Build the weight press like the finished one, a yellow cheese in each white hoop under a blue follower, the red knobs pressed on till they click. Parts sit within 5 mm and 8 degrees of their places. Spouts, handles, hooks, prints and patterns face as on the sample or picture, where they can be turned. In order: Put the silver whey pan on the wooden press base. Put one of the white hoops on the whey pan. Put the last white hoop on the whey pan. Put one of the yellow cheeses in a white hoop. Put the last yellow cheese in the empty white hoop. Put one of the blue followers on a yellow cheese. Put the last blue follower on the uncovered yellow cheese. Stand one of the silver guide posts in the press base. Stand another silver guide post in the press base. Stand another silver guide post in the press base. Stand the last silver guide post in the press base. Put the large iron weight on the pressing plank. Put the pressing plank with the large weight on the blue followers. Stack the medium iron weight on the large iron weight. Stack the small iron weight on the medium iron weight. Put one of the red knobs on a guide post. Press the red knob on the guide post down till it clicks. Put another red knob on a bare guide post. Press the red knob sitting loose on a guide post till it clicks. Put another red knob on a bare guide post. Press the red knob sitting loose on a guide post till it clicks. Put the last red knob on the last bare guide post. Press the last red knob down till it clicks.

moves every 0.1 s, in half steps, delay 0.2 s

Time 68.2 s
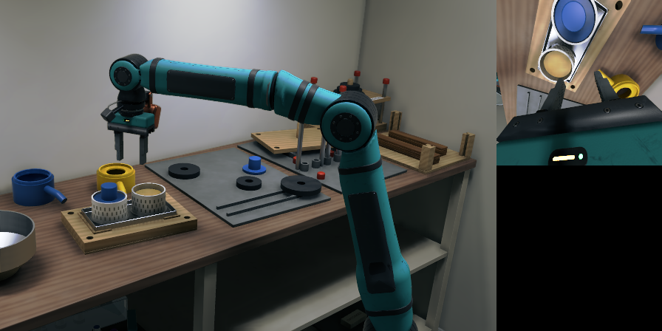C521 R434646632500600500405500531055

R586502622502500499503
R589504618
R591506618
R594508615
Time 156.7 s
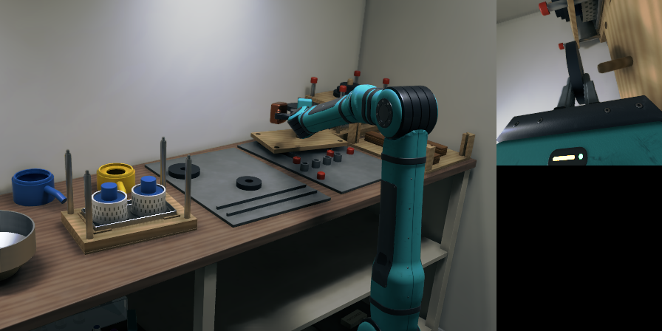C521 R556648777508507599500600493016

R500512500508500500500
R500502498
hold
hold
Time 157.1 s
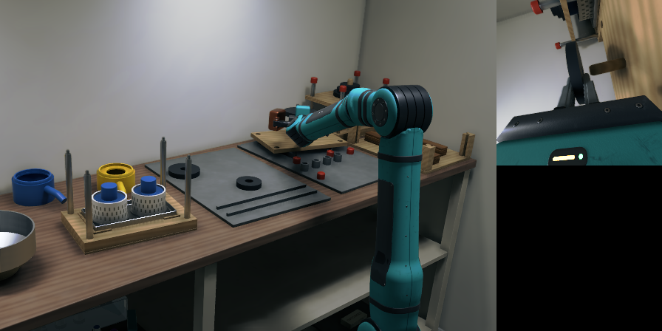C521 R556652778508505600500600495016

R500492498506500500500
hold
hold
R500504502504500500500
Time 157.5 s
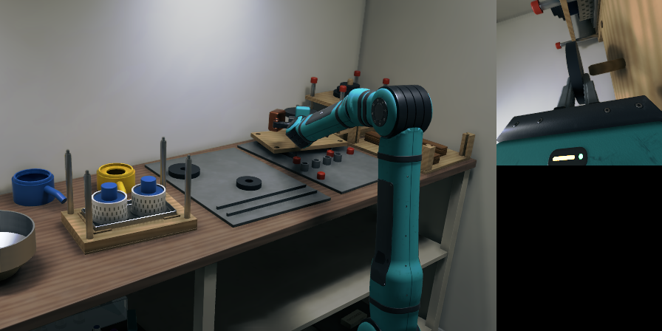C521 R556652778508504600500600496016

R498518504502500500500
R498526504498500500500
R498528502496500500500
R500522500494500500500
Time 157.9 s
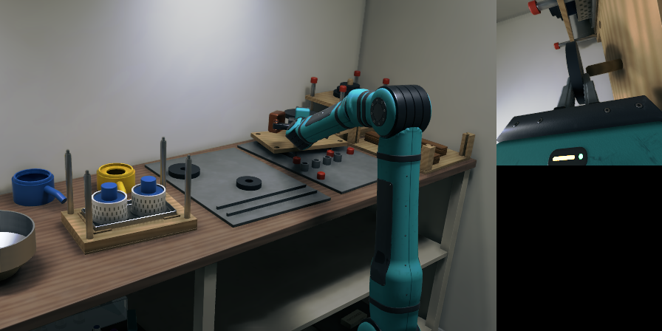C521 R556655779508506600500600494016

R500520500494500500500
hold
R500502498500500500500
hold
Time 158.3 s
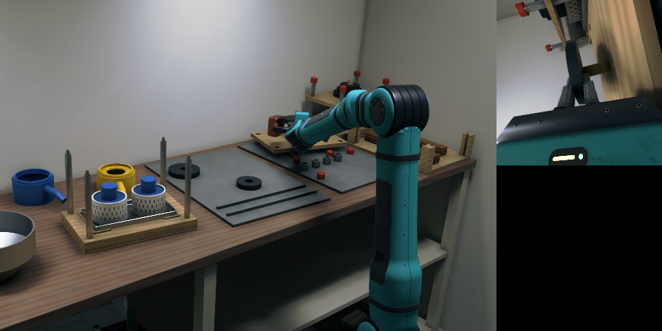C521 R556660779508511599499599489016

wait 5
R500490498
hold
hold
R502494498500500500516
hold
